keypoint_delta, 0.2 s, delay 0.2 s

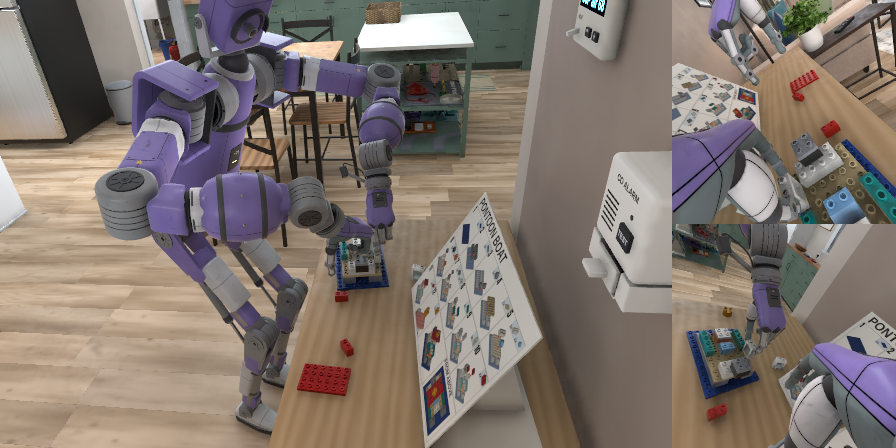R -14 595 819, -5 100 6, 80 0 61, 51, tips 15 2 124, 15 91 125, 6 44 74, -10 40 66. L 52 676 989, 1 100 0, -3 0 100, 14, tips 15 -27 124, 16 -68 125, 7 -45 63, -10 -42 56. Base. Camera 761, -4 52 85, 100 7 0

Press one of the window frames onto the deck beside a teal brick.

R500500500496500497504500503i500500500m500500500r500500500 L499505507499501482499500510t501484496i502517495m500500500r500501500 B500500500
